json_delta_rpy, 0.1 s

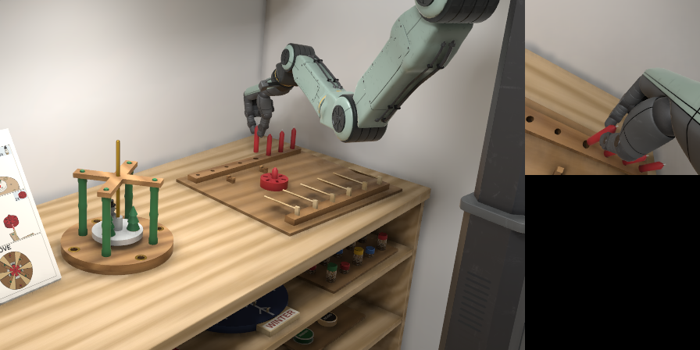R 774 -248 109, 5 -7 -100, 99 -11 6, 1, tips 20 41 148, 22 69 150, 8 54 76, -14 51 68. Base. Camera -594 1101 726, 66 -66 -36, -69 -72 7

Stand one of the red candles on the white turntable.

{"arm": {"position": {"x": -1.3, "y": 7.9, "z": 1.7}, "rotation": {"roll": 0.2, "pitch": 0.1, "yaw": 4.7}, "grip": 0.00}}
